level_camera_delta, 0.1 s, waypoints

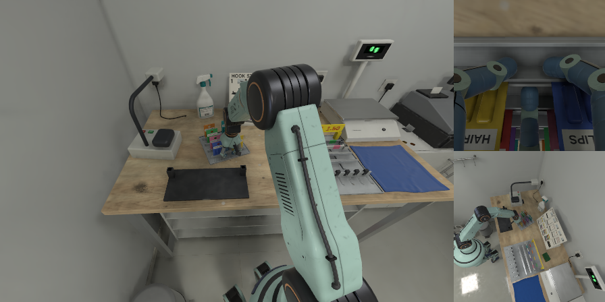R 9 602 597, -7 98 20, -99 -10 14, 26, tips 0 -22 147, 20 11 147, -15 9 146. Base. Camera 626, 0 71 71, 100 0 0

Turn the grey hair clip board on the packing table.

R499500500500500501482t500498497i498499500m513493495 B500500500
